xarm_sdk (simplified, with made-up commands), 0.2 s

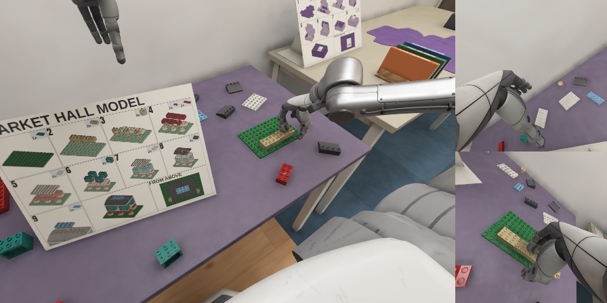R 435 -494 53, -14 -1 -99, 99 5 -14, 42, tips 14 21 134, 26 79 135, 7 79 135, -11 43 71. L 680 -103 324, 0 0 -100, -100 0 0, 104, tips 9 10 133, 25 -112 135, 6 -113 135, -11 -113 131. Base. Camera 120 -45 536, 55 -35 -75, -54 -84 0
right.set_servo_cartesian([435.1, -493.8, 53.2, -171.7, 0.1, 92.9])
right.set_gripper_position(343)
right.move_thumb(13.8, 21.3, 133.8)
right.move_index(25.6, 79.2, 135.1)
right.move_middle(7.0, 79.4, 135.2)
right.move_ring(-10.9, 43.2, 71.3)
left.set_servo_cartesian([679.7, -103.5, 323.7, 179.9, 0.1, -89.9])
left.set_gripper_position(850)
left.move_thumb(8.8, 9.9, 133.1)
left.move_index(24.9, -112.5, 134.8)
left.move_middle(6.5, -112.6, 135.3)
left.move_ring(-11.4, -113.3, 131.3)
base.move(0.0, 0.0, 0.0)

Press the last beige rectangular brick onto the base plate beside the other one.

right.set_servo_cartesian([434.1, -494.1, 41.9, -171.7, 0.2, 92.8])
right.move_thumb(13.5, 21.4, 133.8)
right.move_index(25.5, 79.3, 135.1)
right.move_middle(7.0, 79.3, 135.2)
right.move_ring(-10.9, 43.2, 71.4)
left.set_servo_cartesian([679.5, -103.3, 323.9, 180.0, 0.1, -89.9])
base.move(0.0, 0.1, 0.0)
